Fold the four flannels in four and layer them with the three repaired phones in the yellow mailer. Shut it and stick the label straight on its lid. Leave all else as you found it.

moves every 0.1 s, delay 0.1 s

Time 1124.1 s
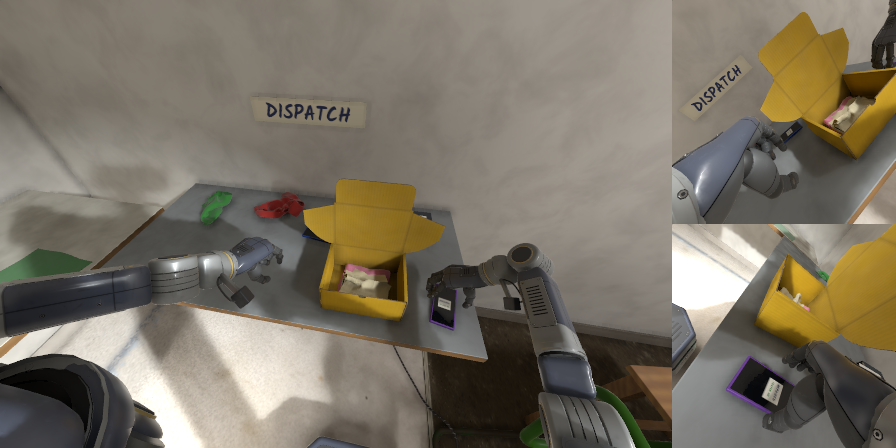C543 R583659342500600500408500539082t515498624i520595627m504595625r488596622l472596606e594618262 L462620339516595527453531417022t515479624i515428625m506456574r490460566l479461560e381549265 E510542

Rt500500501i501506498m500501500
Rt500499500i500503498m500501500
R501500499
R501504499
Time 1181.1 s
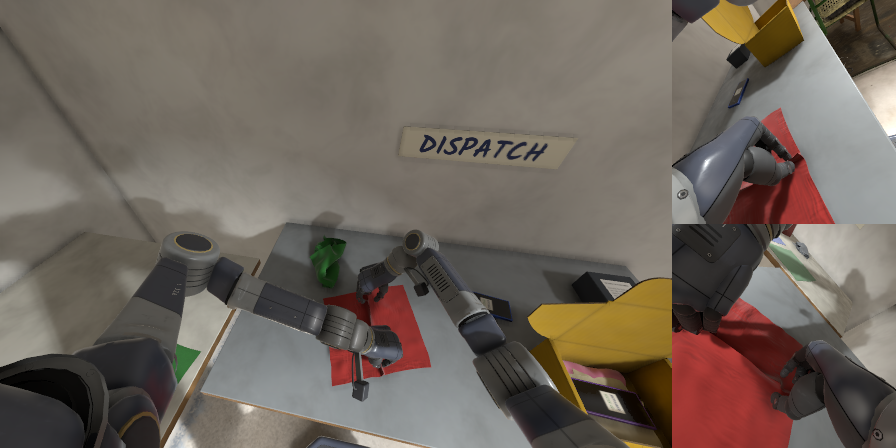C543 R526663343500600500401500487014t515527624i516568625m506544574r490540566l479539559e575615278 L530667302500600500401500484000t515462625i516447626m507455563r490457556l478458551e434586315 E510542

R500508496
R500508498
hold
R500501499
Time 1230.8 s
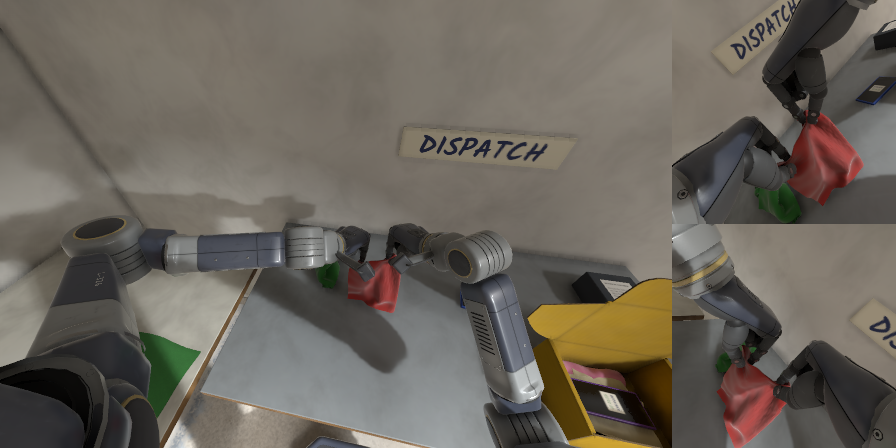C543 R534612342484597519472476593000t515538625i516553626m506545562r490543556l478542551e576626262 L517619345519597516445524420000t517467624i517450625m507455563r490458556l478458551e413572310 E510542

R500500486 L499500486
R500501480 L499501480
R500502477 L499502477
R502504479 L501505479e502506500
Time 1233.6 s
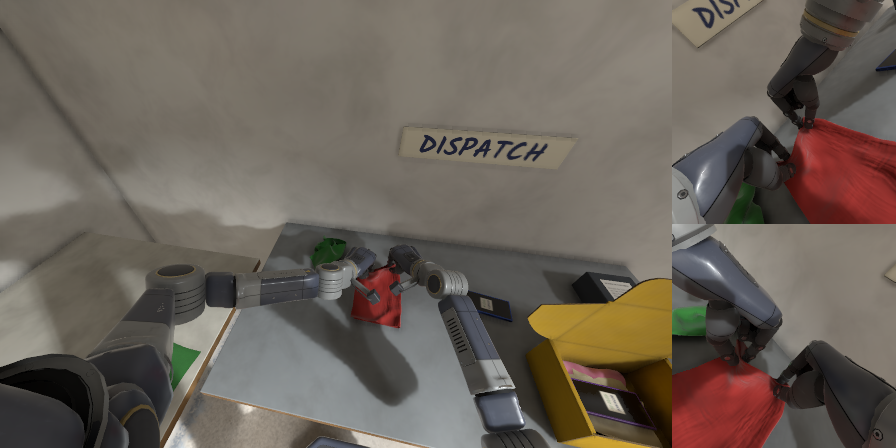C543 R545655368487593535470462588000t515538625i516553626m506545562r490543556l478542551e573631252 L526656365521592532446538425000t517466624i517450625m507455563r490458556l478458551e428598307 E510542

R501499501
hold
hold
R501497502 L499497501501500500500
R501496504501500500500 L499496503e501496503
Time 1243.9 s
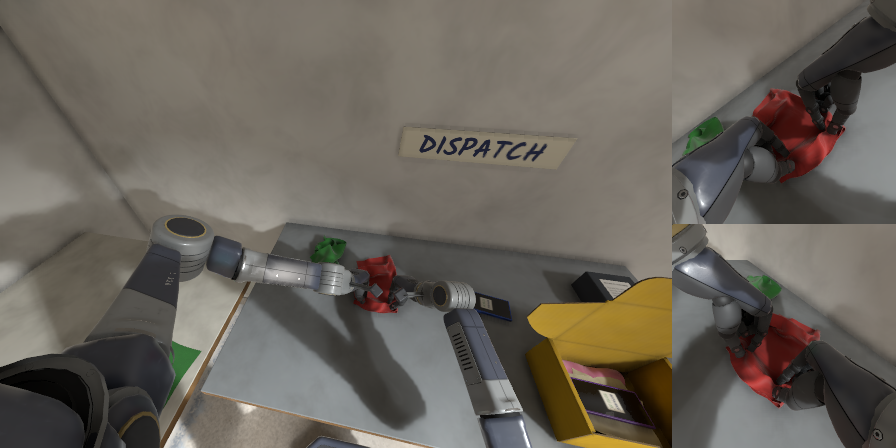C542 R544666344474596495484501599000t516536626i516553626m506544574r490541566l479539559e572633246 L522667348519598488458497409000t516460625i515440626m506457574r490460566l478461560e434578318 E510542

Rt500513495i502489496m500500498r500500498l500500499 Lt500485494i502514495
Rt501518494i503485494m500500497r500500497l501500497 Lm500500497r500500497
Rt501518494i503484494m500500497 Lt500487495m500500497r500500497l501500497
Rm500500497r500500497 Lm500500497
Rm500500497r500500497l501501497 Lm500500497r500500497
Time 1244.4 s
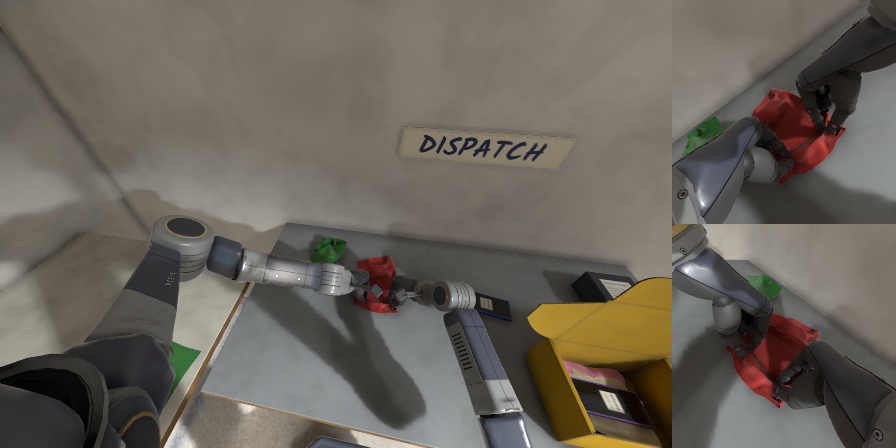C542 R544667344474596495484501599000t517537625i519552626m506544571r490541563l479539557e572633246 L522667348519598488458497409000t516458624i516442625m506456570r491460562l479461556e433578318 E510542

Rm500500497 Lm500500497r499500497l500500498
Rt499517494m500500497r500500497 Lm500500497l500500498
Rm500500497r500500497l500500498 Lm500500497r500499497
Rm500500497l500500498 Lm500500497r500499498l500499498
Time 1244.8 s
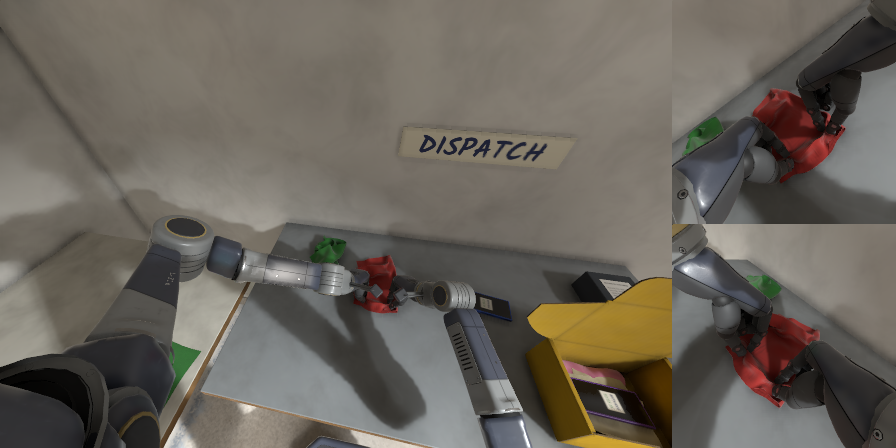C542 R544667344474596495484501599000t517537625i520552626m506544568r490541560l479540554e572633246 L522667348518598488458497409000t516458624i516442625m507456567r490460559l479461553e433578318 E510542

Rm500500497r500501498l500500498
Rm500500497r499501498l500501499 Lm500499498r499499499
R499501499m500501498l500501499 L499501500l500499499
R499497499r499501499 L499497500501500500500r500498499
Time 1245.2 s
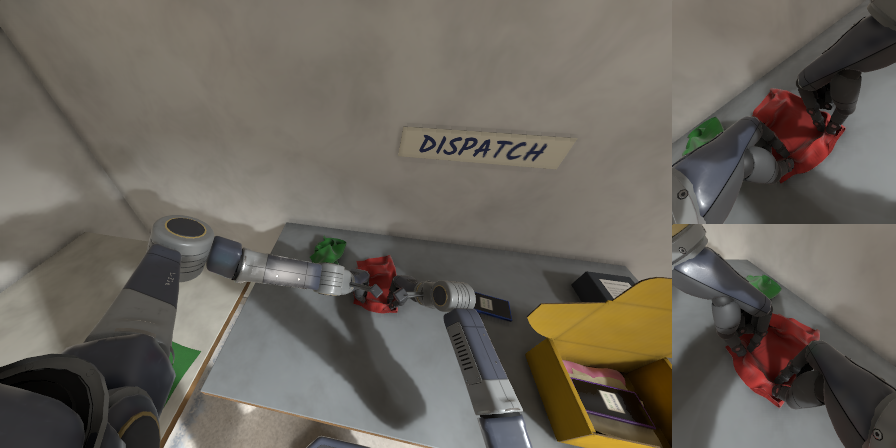C542 R544667344474596495484501599000t517537625i520552626m506544564r490541557l479540552e572633246 L522667348518598488458497409000t516458624i516442625m507456563r490459557l479460551e433578318 E510542

R499491499m500501499l500501499 L498492499l500499500
R500484498502500500500r500502499 L498485498502500500500l500499500
R500480497503500499500 L499480496504501500500e493490500
R499479496503499498500 L498478495505501500500e493489500
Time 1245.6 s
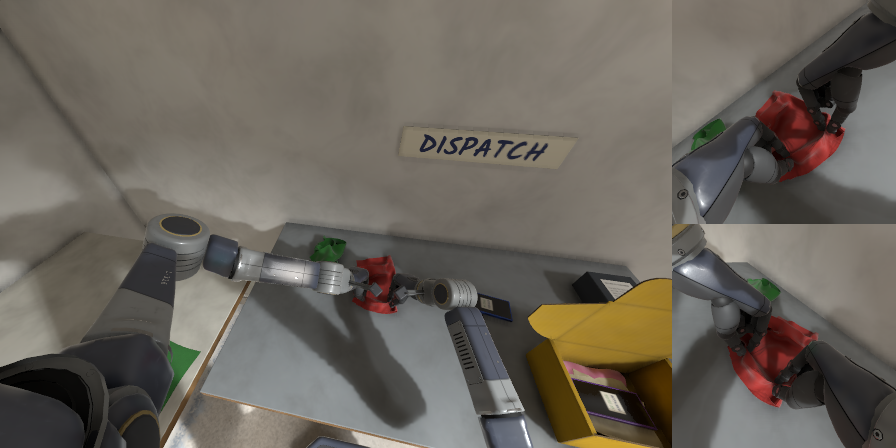C543 R543663343474596496484500599000t517538625i520552626m506545563r490542556l478541551e572633245 L521663347518598490458498409000t516457624i516442625m507455563r490457556l478459551e432576317 E510542

R498479495504499498500 L498479495505501500500e494490500
R498480494505499498500 L498480495505502500500
R497480493505499497500 L497480494505502500500
R496480492505499497500 L496480492505502501500
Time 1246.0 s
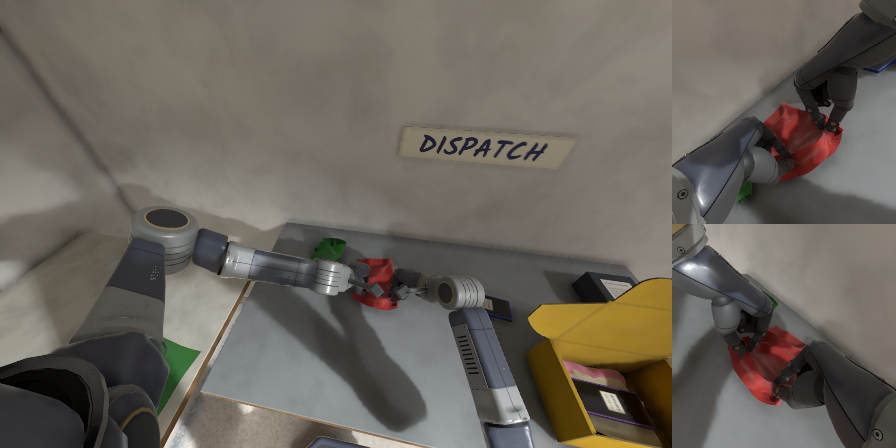C543 R543654342477597501483495598000t517538625i520552626m506545563r490543556l478542551e572633244 L521654346518598497456505410000t516457624i516442625m507455563r490457556l478458551e428572317 E510542

R496481492505499497500 L496481490505502501500
R496484492504499498500 L497484491505501500500
R497488493503499499500 L498488494504501500500
L499494496e498496500
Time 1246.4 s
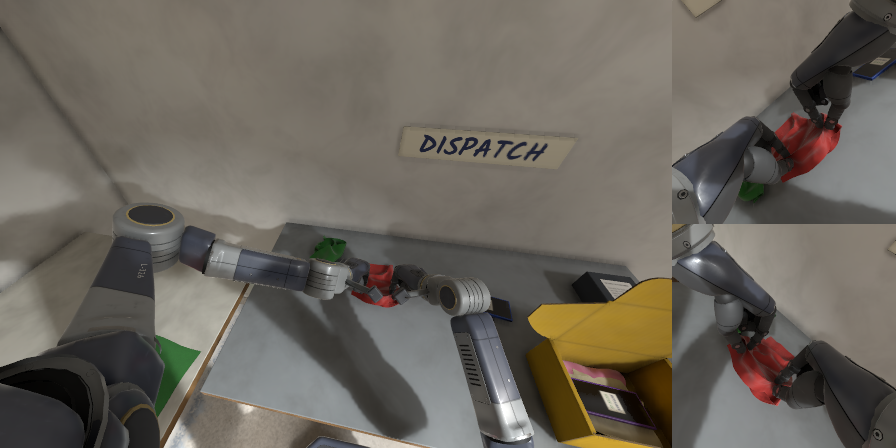C543 R541646339481598508481488597000t517538625i520552626m506545563r490543556l478542551e570634242 L519646343518598504454512412000t516457624i516442625m507455563r490457556l478458551e425570316 E510542

Le501496501
R500499499
R500499499
hold
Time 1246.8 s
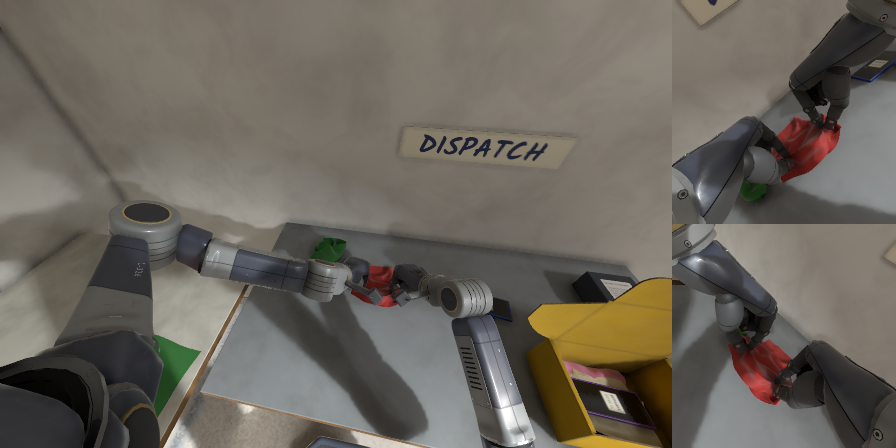C543 R541644338481598509480487597000t517538625i520552626m506545563r490543556l478542551e570634241 L519645342517598506453513413000t516457624i516442625m507455563r490457556l478458551e424569316 E510542

hold
R499495497501500499500 L499495497501500500500
R498490494502500498500 L498490495502501500500
R497484491503499498500 L497484492503501500500
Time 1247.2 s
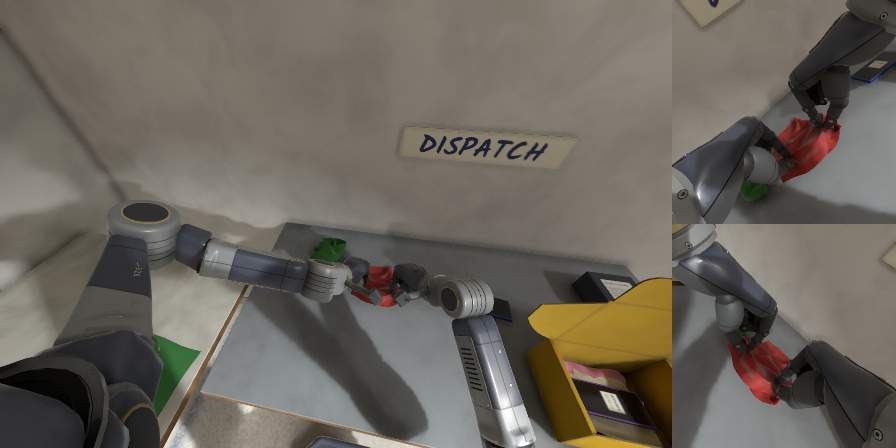C543 R541643338482598510480486597000t517538625i520552626m506545563r490543556l478542551e570634241 L519643341517598506453514413000t516457624i516442625m507455563r490457556l478458551e424568316 E510542

R496480489504499498500 L496480489504501500500
R495477488504499498500 L496477487505502501500e494485499
R494476487504498498500 L495475487505502501500e496482499
R494475486505498498500 L495475486505502501500e495483498
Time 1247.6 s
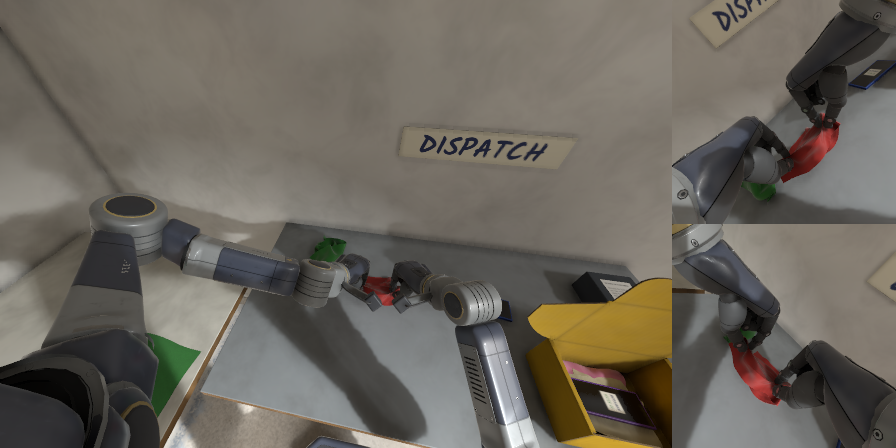C542 R539633333485598516478481596000t517538625i520552626m506545563r490543556l478542551e569635240 L517633337517598513451520415000t516457624i516442625m507455563r490457556l478458551e421562315 E510542

R494476485505499497500e503499501 L494476485504502501500
R494476485504499497500 L494476485505502501500
R494476485504498498500 L494477485505502501500
R494476485504498498500 L494477485505502501500
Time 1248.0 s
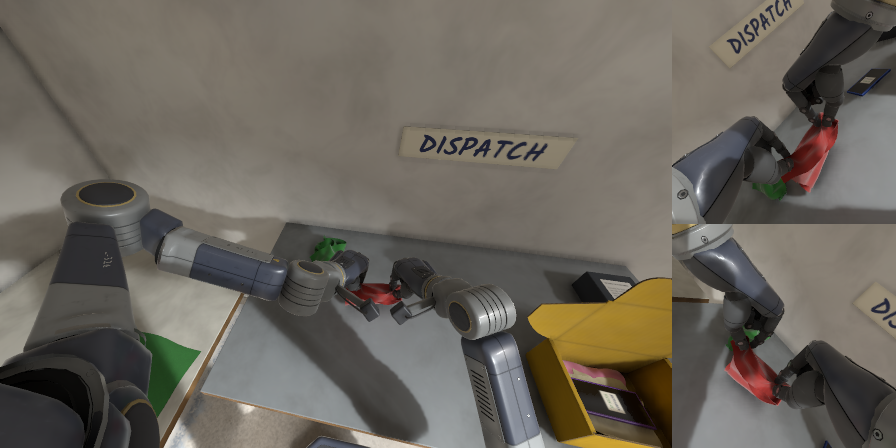C542 R537624328488597522475475594000t517538625i520552626m506545563r490543556l478542551e569634240 L515624331516597519448525418000t516457624i516442625m507455563r490457556l478458551e419558314 E510542

R493477484504499497500 L494477484505502501500e496482497
R492477484504499497500 L493477483505502501500
R492478484505498497500 L492477483505502501500
R492479483505498497500 L492478483505502501500
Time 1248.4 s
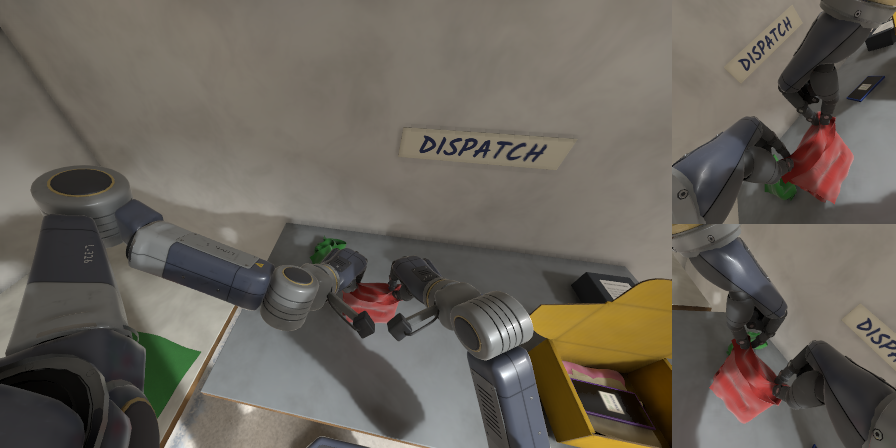C542 R533613321492595530472469591000t517538625i520552626m506545563r490543556l478542551e570634243 L511613324515595527445531422000t516457624i516442625m507455563r490457556l478458551e416550311 E510542

R492478483504499497500e508496518 L493479483505502501500e497483494
R493480484503499497500e509495521 L493481483504502501500
R493482485503498498500e506494519 L493483484504502502500
R494486488503499499500e504495515 L494486487e497494496
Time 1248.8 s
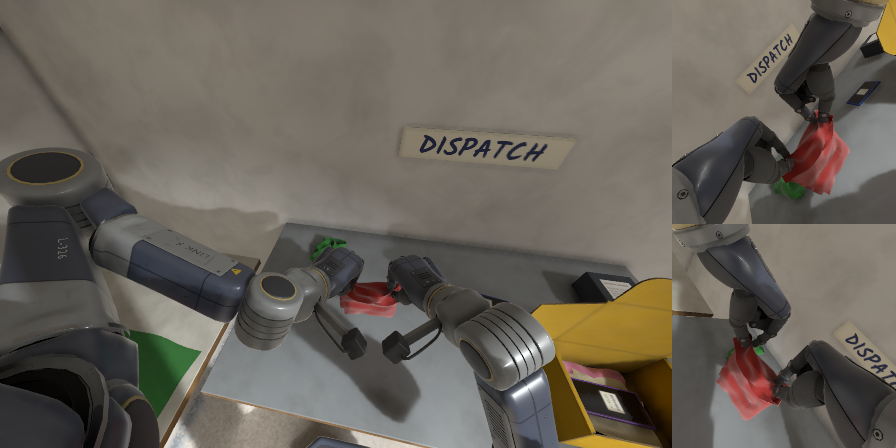C542 R530605315495594534469466589000t517538625i520552626m506545563r490543556l478542551e573632248 L508605318515594532443535426000t516457624i516442625m507455563r490457556l478458551e415544310 E510542

R496491491502499499500 L496490490502501501500e495502498
R498495495 L498495495
hold
hold
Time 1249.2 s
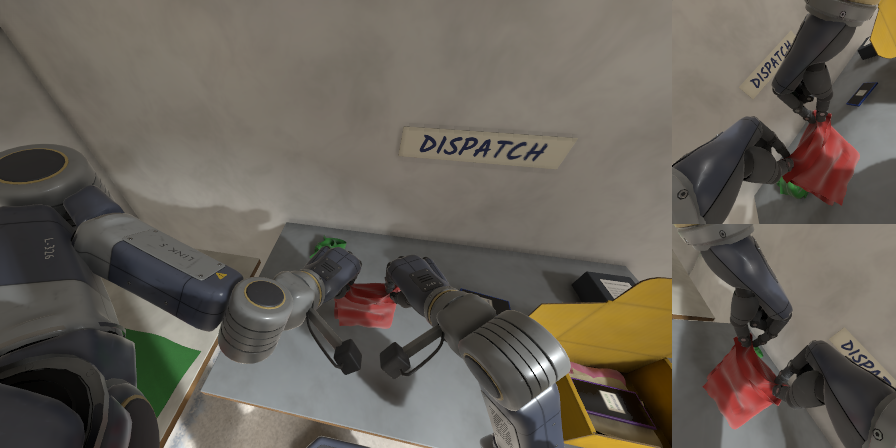C542 R529601312496593537467464587000t517538625i520552626m506545563r490543556l478542551e574630254 L507601315514593534441536427000t516457624i516442625m507455563r490457556l478458551e414543309 E510542

hold
hold
hold
hold
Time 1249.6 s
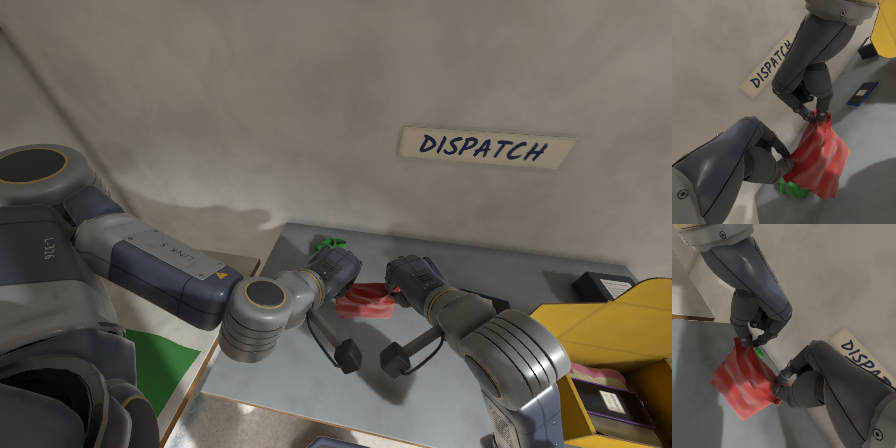C542 R529601312495593537467464587000t517538625i520552626m506545563r490543556l478542551e574630254 L507601315514593534441536427000t516457624i516442625m507455563r490457556l478458551e414543309 E510542

hold
hold
hold
hold
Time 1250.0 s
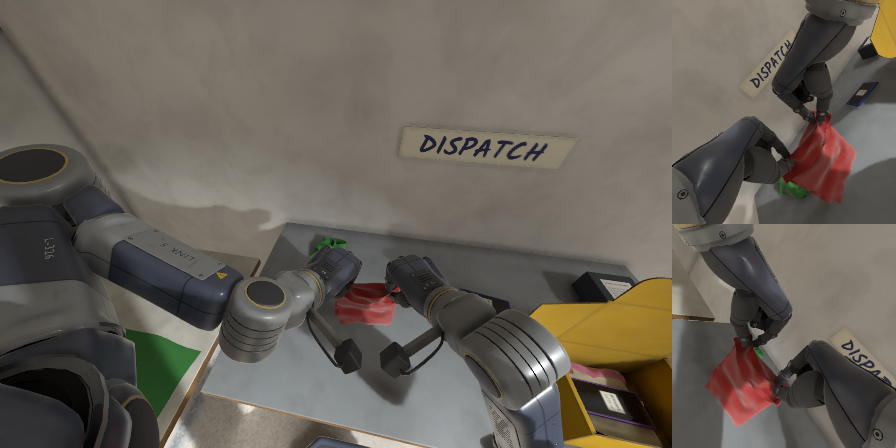C542 R529601312495593537467464587000t517538625i520552626m506545563r490543556l478542551e574630254 L507601315514593534441536427000t516457624i516442625m507455563r490457556l478458551e414543309 E510542

hold
hold
hold
hold
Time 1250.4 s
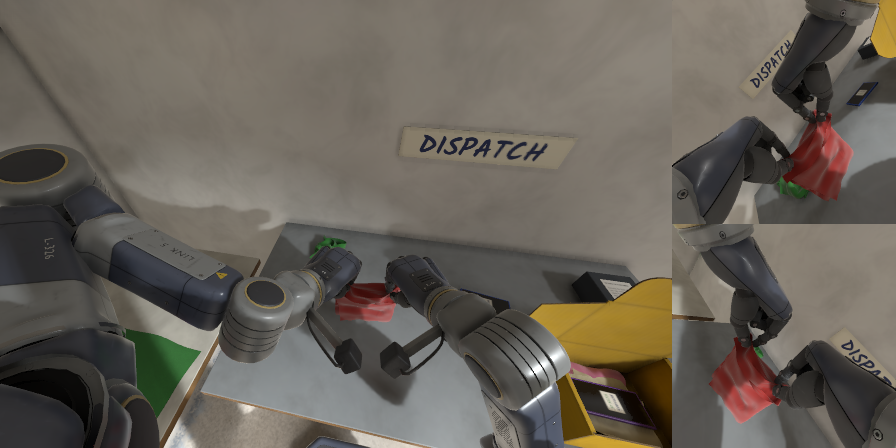C542 R529601312495593537467464587000t517538625i520552626m506545563r490543556l478542551e574630254 L507601315514593534441536427000t516457624i516442625m507455563r490457556l478458551e414543309 E510542

hold
hold
hold
hold
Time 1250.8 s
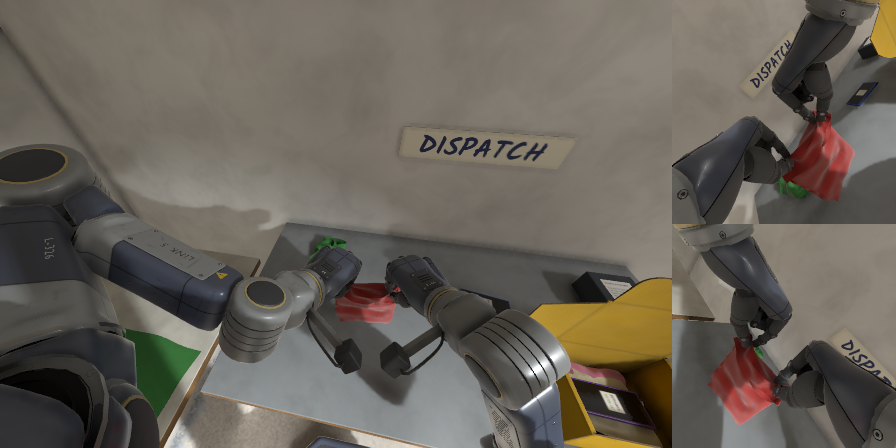C542 R529601312495593537467464587000t517538625i520552626m506545563r490543556l478542551e574630254 L507601315514593534441536427000t516457624i516442625m507455563r490457556l478458551e414543309 E510542

hold
R501491503502500499500 L501491503502500499500e495505498
R502483508504500499500 L502483508504500499500e492509498
R502480510505500499500 L502480510505500499500e492505497
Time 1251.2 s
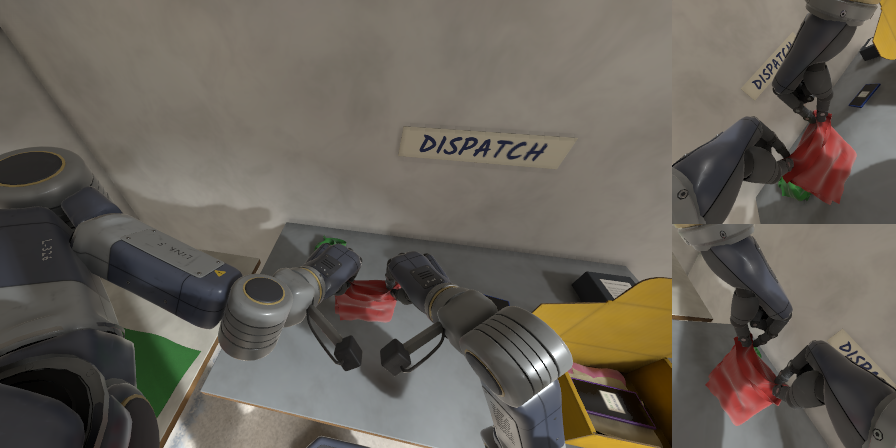C542 R529598314496592538467463587000t517538625i520552626m506545563r490543556l478542551e575629256 L507599317515592536442538428000t516457624i516442625m507455563r490457556l478458551e413543308 E510542

R502480511505500499500 L502479511505500499500e493503496
R502480510505500499500 L502479510505500499500e493509498
R502481509504500499500 L502482509505500499500
R502489505 L501489505
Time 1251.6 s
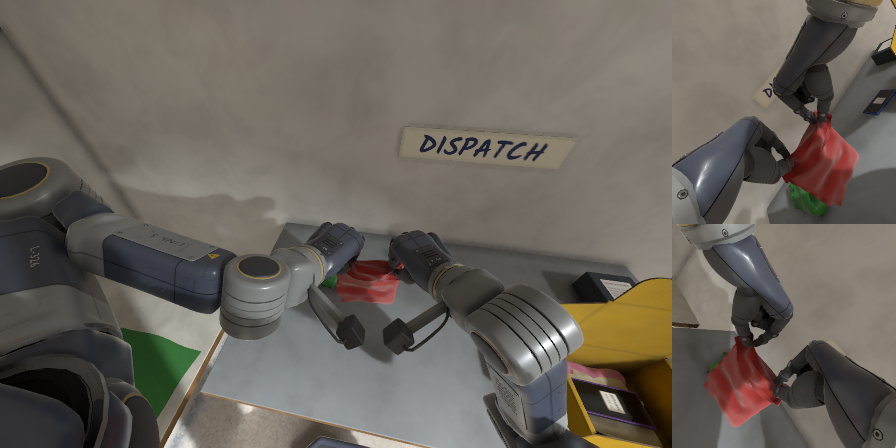C543 R530590319497589545467457584000t517538625i520552626m506545563r490543556l478542551e578623266 L508590322516589542442543431000t516457624i516442625m507455563r490457556l478458551e410546307 E510542

R501496500501500500500
hold
hold
R500500499
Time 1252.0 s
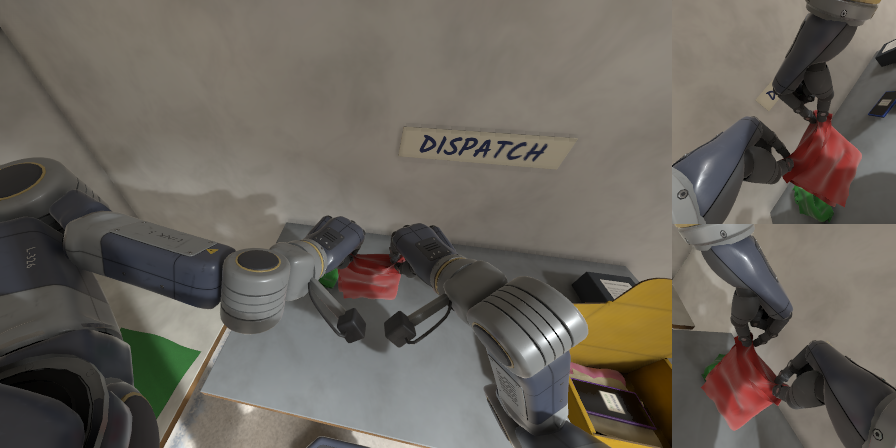C542 R530588320498589546467456583000t517538625i520552626m506545563r490543556l478542551e578621269 L508588323516588544442545432000t516457624i516442625m507455563r490457556l478458551e410546307 E510542

hold
Le499511502
Le499522504
Le501525504
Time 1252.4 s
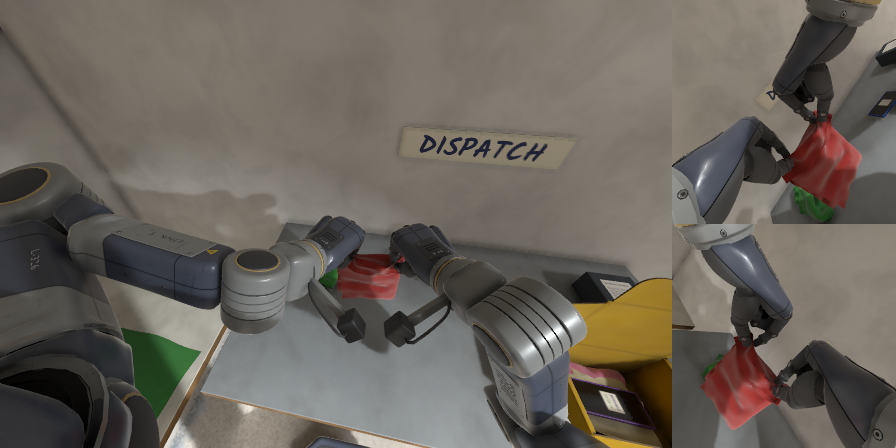C542 R530588320498589546467456583000t517538625i520552626m506545563r490543556l478542551e578621269 L508588323516588544442545432000t516457624i516442625m507455563r490457556l478458551e410551308 E510542

Le499519503
hold
hold
hold
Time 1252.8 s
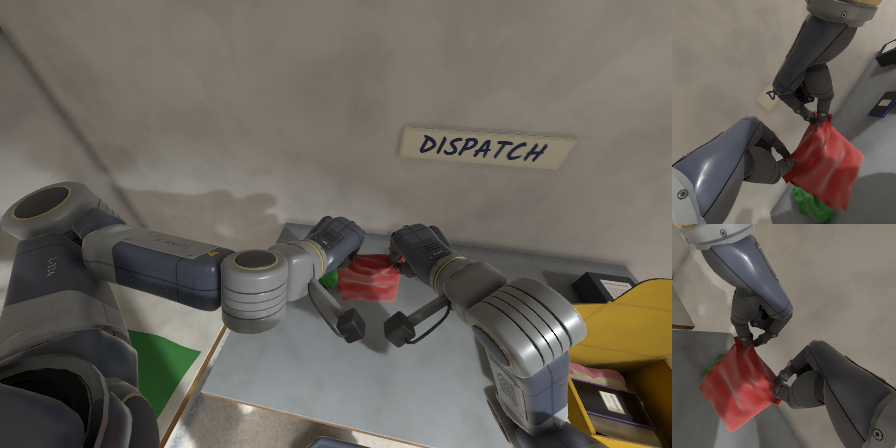C543 R530588320498589546467456583000t517538625i520552626m506545563r490543556l478542551e578621268 L508588323516588544442545432000t516457624i516442625m507455563r490457556l478458551e410556308 E510542

hold
B498496500
B496489500
B493481500
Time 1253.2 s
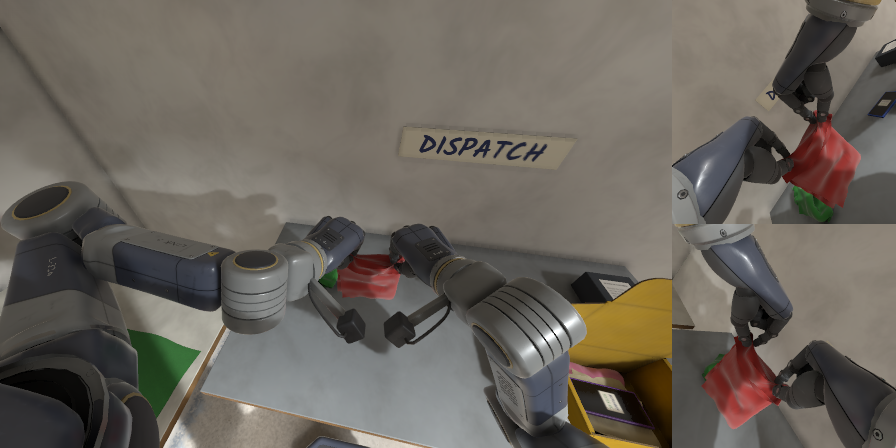C543 R531588320498589546466456583000t517538625i520552626m506545563r490543556l478542551e578621268 L508588323516588544442545431000t516457624i516442625m507455563r490457556l478458551e410556308 E510542

B491474500
B489468500
B487462500
B484456501
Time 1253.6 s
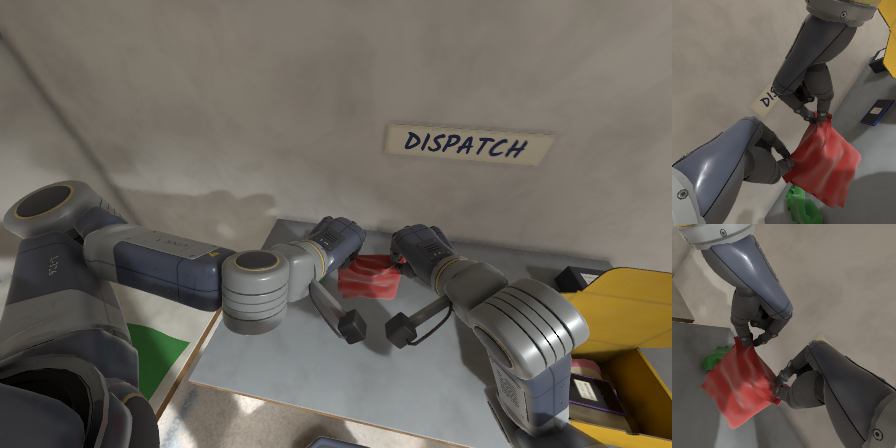C543 R531588320498589546467456583000t517538625i520552626m506545563r490543556l478542551e579621268 L509588323516588544442545432000t516457624i516442625m507455563r490457556l478458551e411556308 E510542

B482451501
B481447500
B479444500
B478440500
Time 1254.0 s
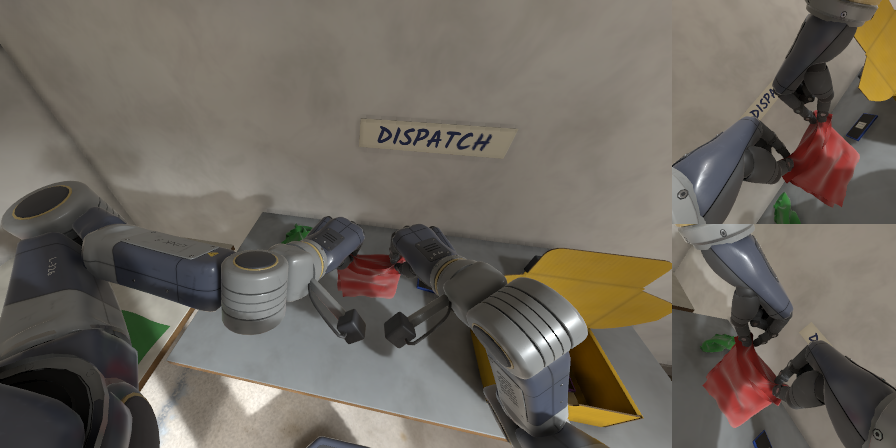C543 R530588320498589546467456583000t517538625i520552626m506545563r490543556l478542551e578621268 L508588323516588544442545432000t516457624i516442625m507455563r490457556l478458551e410556308 E510542

B477437500
B476435500
B476434501
B476433501
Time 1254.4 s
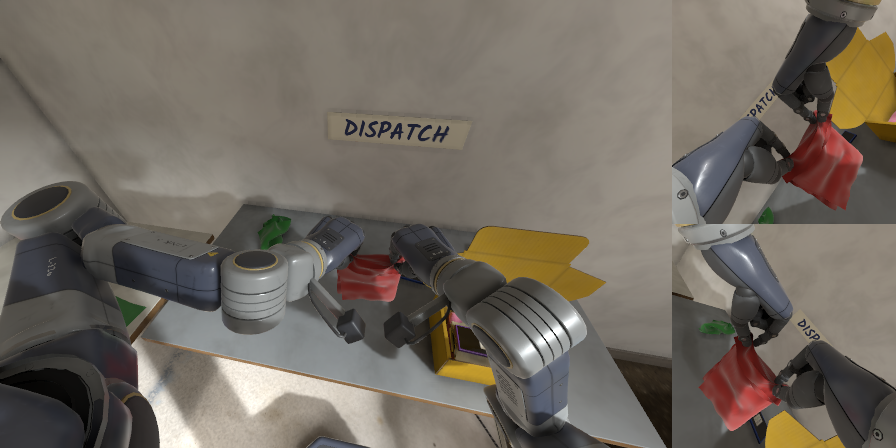C543 R530588320498589546467456583000t517538625i520552626m506545563r490543556l478542551e575621270 L508588323516588544442545432000t516457624i516442625m507455563r490457556l478458551e407556310 E510542

B476434500
B476435500
B477437500
B478439500
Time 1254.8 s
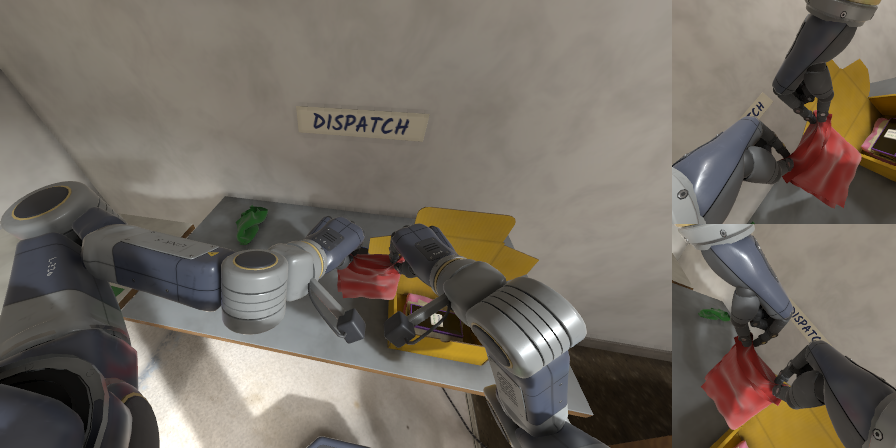C542 R530588320498589546467456583000t517538625i520552626m506545563r490543556l478542551e578621269 L508588323516588544442545432000t516457624i516442625m507455563r490457556l478458551e410556308 E510542

B480443500
B481447501
B482451501
B484456500
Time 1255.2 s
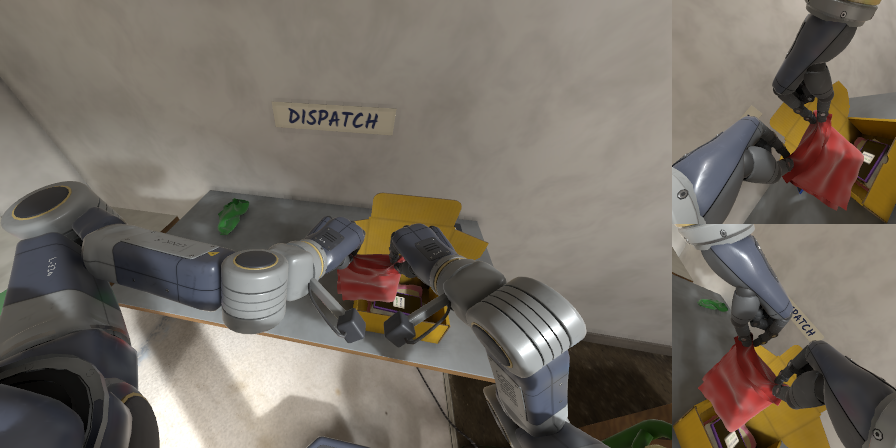C542 R530588320497589546467456583000t517538625i520552626m506545563r490543556l478542551e575621270 L508588323516588544442544432000t516457624i516442625m507455563r490457556l478458551e407556310 E510542

B486461500
B488467500
B490474500
B493481500
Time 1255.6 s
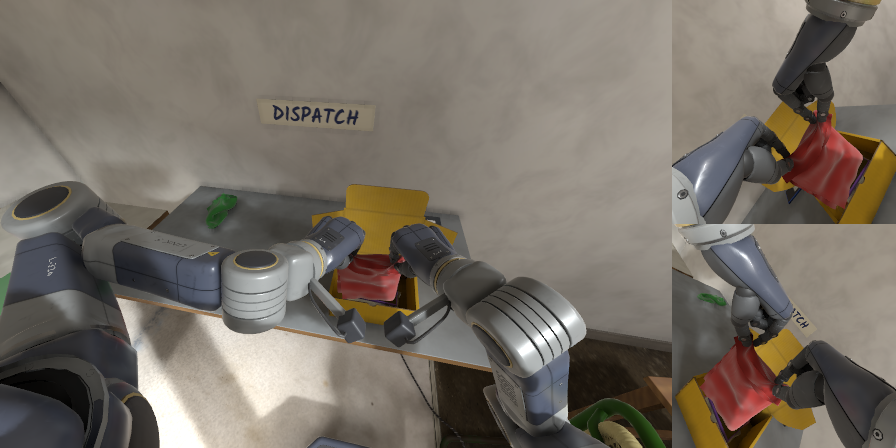C542 R530588320497589546467456583000t517538625i520552626m506545563r490543556l478542551e576621270 L508588323516588544442544432000t516457624i516442625m507455563r490457556l478458551e408556310 E510542

B496488500
B498494500
L498500500
hold
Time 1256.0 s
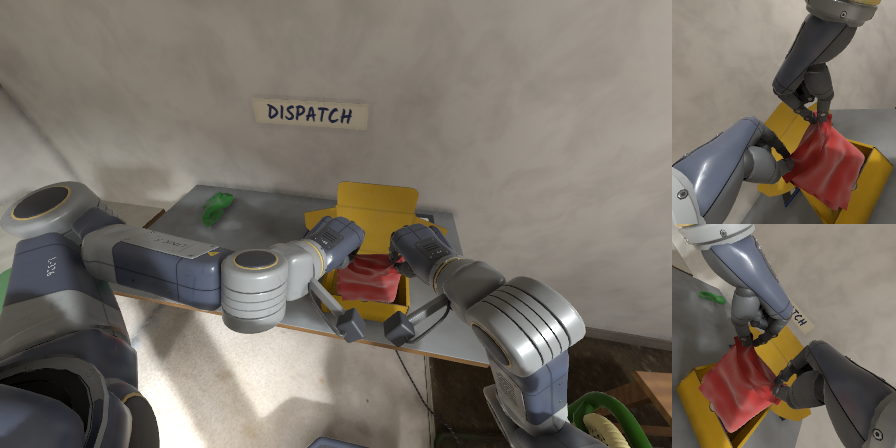C542 R530588320497589546467456583000t517538625i520552626m506545563r490543556l478542551e578621269 L508588323516588544442544432000t516457624i516442625m507455563r490457556l478458551e409556309 E510542

hold
hold
hold
hold
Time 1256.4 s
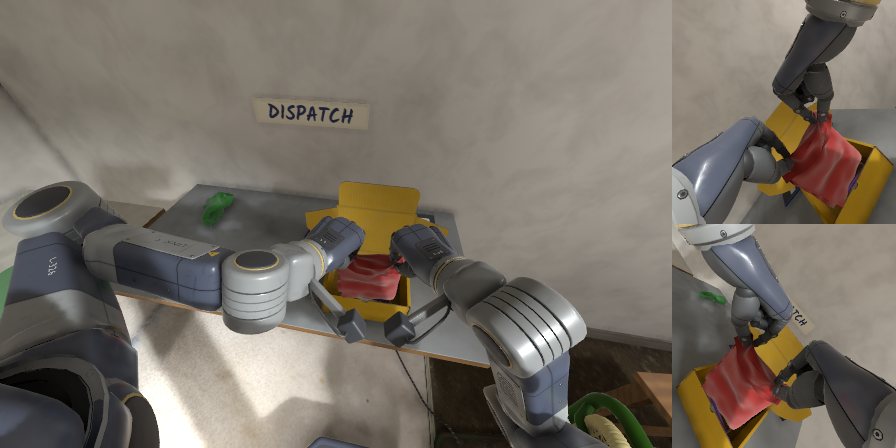C543 R530588320498589546467456583000t517538625i520552626m506545563r490543556l478542551e578621268 L508588323516588544442545432000t516457624i516442625m507455563r490457556l478458551e410556308 E510542

hold
hold
hold
hold
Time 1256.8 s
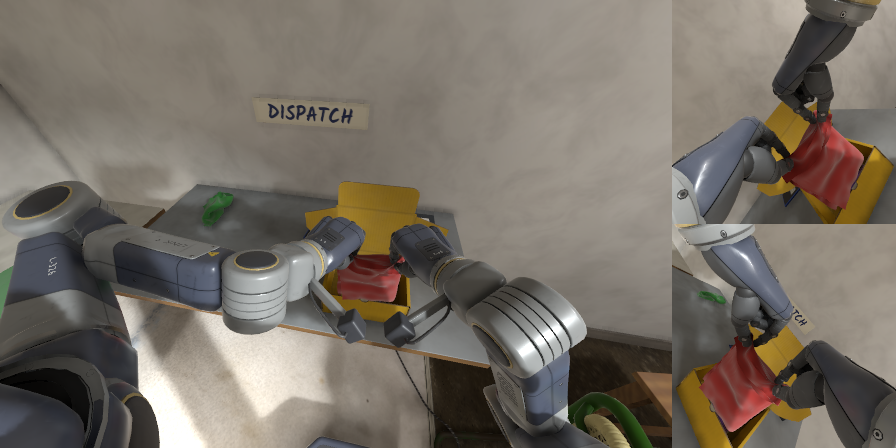C543 R530588320498589546467456583000t517538625i520552626m506545563r490543556l478542551e578621268 L508588323516588544442545432000t516457624i516442625m507455563r490457556l478458551e410556308 E510542

hold
hold
hold
hold
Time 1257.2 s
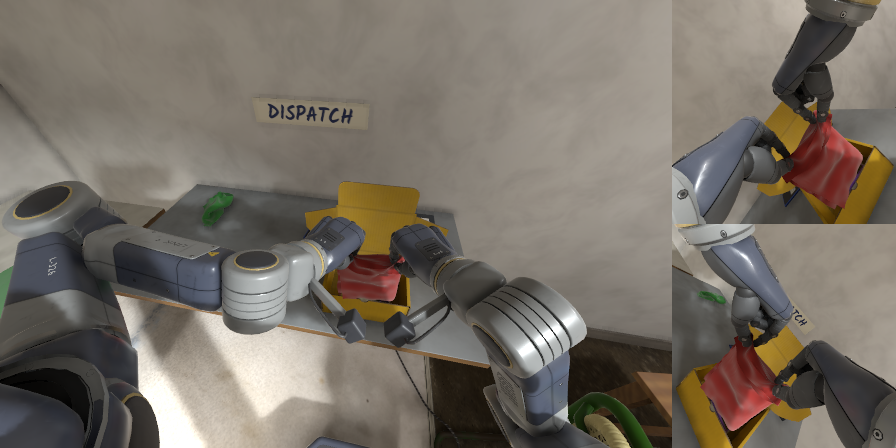C543 R530588320498589546467456583000t517538625i520552626m506545563r490543556l478542551e578621268 L508588323516588544442545432000t516457624i516442625m507455563r490457556l478458551e410556308 E510542

hold
hold
hold
hold
